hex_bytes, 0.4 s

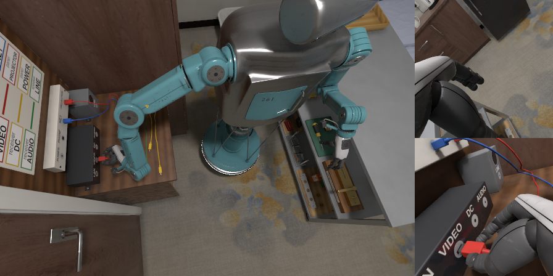R -428 953 250, -85 50 -15, -16 2 99, 9, tips 16 29 124, 16 60 125, 6 45 64. L 567 867 253, -1 100 6, -21 -6 98, 96, tips 15 12 123, 21 -106 124, 4 -106 125. Base. Camera 994, 4 94 35, 100 -5 0

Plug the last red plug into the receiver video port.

7EA7FC7DA800800800FFF7F481B7F18007F07F18007FE7F4800800800800800800000800800800800800800800800800800800800
